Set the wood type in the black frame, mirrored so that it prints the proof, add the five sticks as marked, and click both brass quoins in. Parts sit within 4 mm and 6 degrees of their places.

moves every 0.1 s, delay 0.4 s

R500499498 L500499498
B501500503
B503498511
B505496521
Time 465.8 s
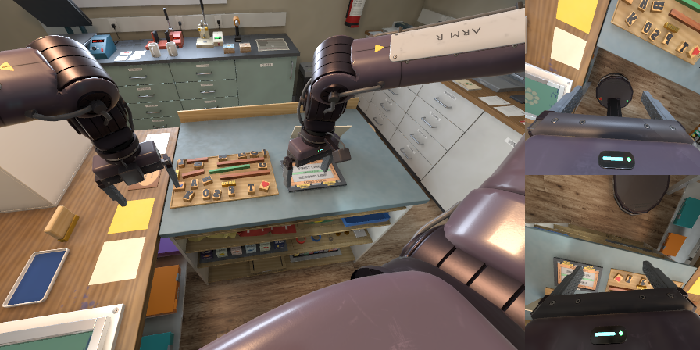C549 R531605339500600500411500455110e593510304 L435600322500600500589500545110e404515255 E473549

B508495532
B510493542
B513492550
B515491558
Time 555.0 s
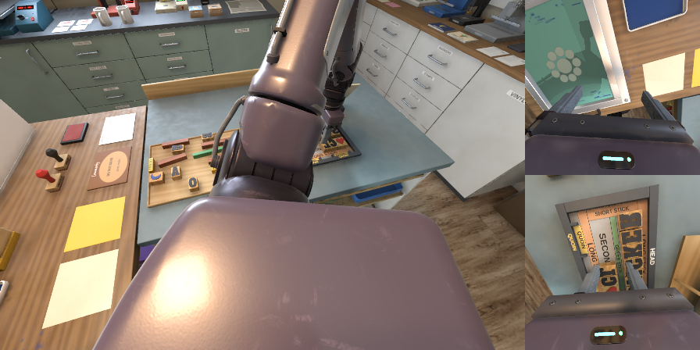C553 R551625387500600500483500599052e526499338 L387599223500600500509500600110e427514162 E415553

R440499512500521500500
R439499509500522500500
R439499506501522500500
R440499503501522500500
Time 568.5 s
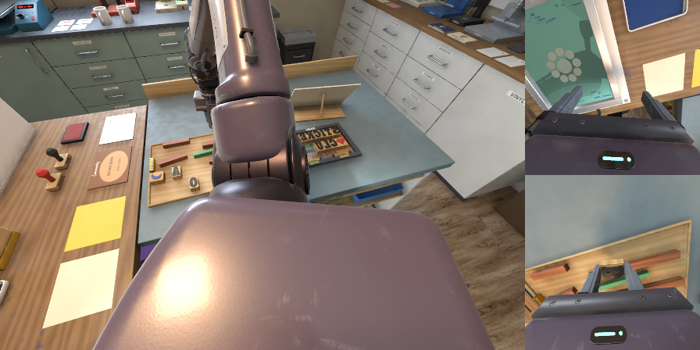C553 R465624398500600500600500503041e492502344 L387598223500600500509500600110e428513162 E415553

R562499502500527500500
R561499499500527499500
R561499496500527499500
R559499489500527500500
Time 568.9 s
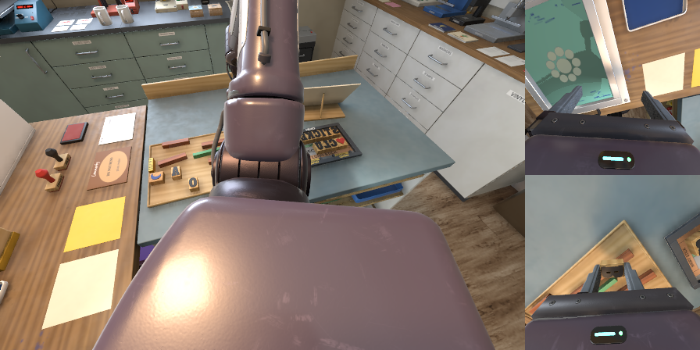C553 R491624402500600500593500463041e505501344 L387598223500600500509500600110e427514161 E415553

R557499482500527500500
R551498471500525500500
R545499461500522499500e518489481
R539503458500520499500e513491483
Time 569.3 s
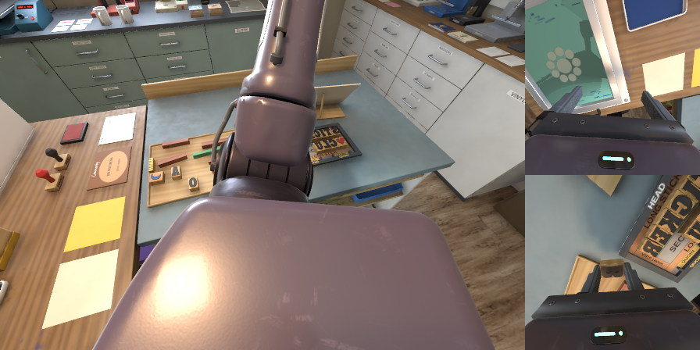C553 R518624401500600500570500428041e517501342 L387598223500600500509500600110e427514161 E415553

R532507462500517500500e504494491
R518509478500510500500e497499501
R507509492e495503507
R502507498e496504506
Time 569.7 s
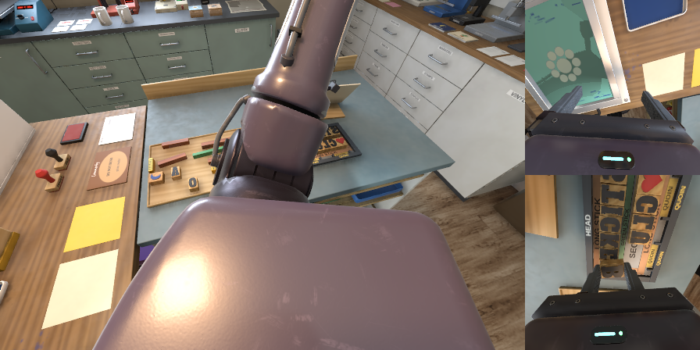C553 R539624387500600500539500408041e528498335 L387598223500600500509500600110e427514162 E415553

hold
hold
hold
hold
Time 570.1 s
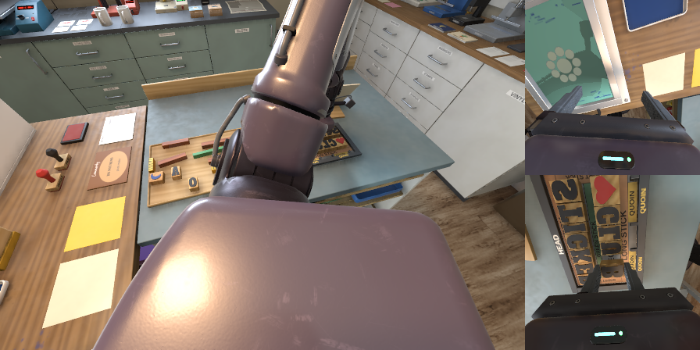C553 R545628379500600500527500404041e528497333 L387599223500600500509500600110e427514162 E415553

R500499500
R500502500
R500506499
R501511499
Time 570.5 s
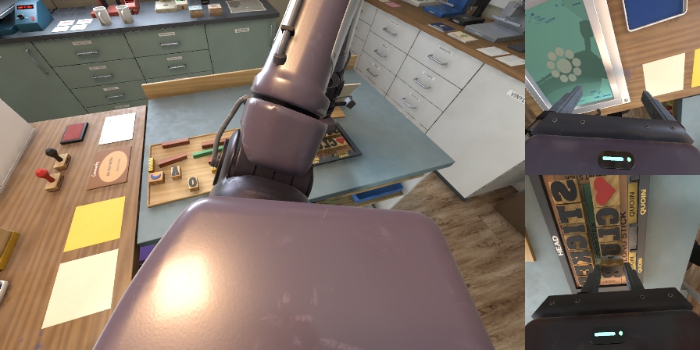C553 R546628379500600500527500404041e528497334 L387598223500600500509500600110e427514162 E415553

R501515499
R501514499
R503508500
R503502500500500500510
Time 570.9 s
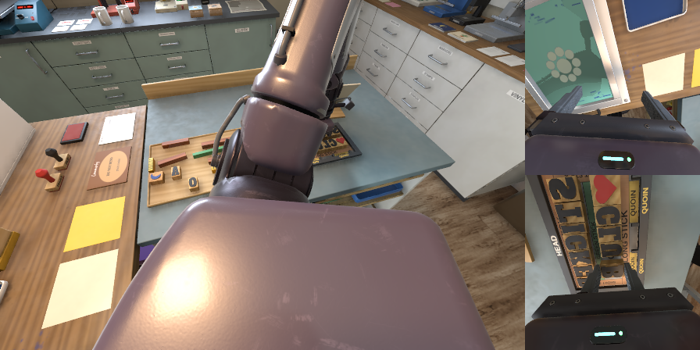C553 R546630379500600500527500404041e528498334 L387598223500600500509500600110e427514162 E415553

R502500499500500500506
hold
hold
R501496499
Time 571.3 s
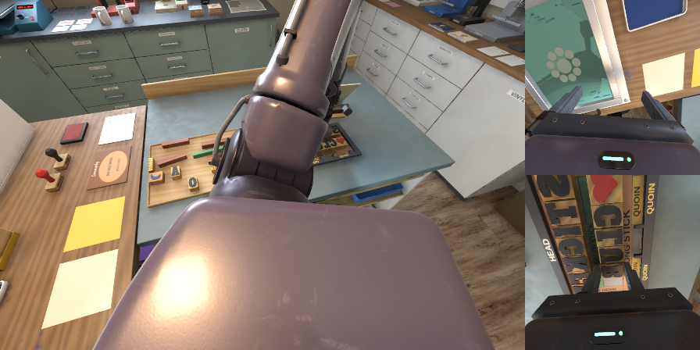C553 R546635379500600500527500404041e529501338 L387598223500600500509500600110e427514162 E415553

R500490499
R497482500500499500500
R491474502500497500500
R477476506500493501505e481485494
